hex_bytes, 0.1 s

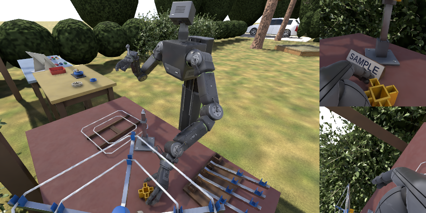R -209 241 878, 38 -10 -92, -84 38 -39, 81, tips 13 -11 103, 20 89 104, 5 90 105, -8 34 56, -18 33 50. L -45 615 340, -70 70 -15, -21 0 98, 79, tips 13 6 105, 20 -85 106, 5 -85 105, -9 -34 55, -18 -33 50. Base. Camera 641, 0 52 86, 100 -1 0

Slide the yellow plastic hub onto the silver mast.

8007FC7FF800800800000800800800800800800800800800800800800800800800800800800800800800080800800800800800800800800800800800800800800800800800800
